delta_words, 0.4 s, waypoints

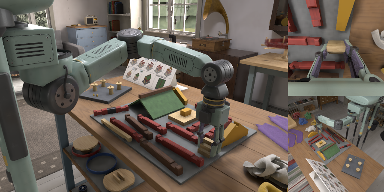R 208 417 619, 0 100 0, 65 0 -76, 43. Base. Camera 1253, 0 37 93, 100 0 0

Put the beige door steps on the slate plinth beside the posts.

R up 44 close 10 B500500500
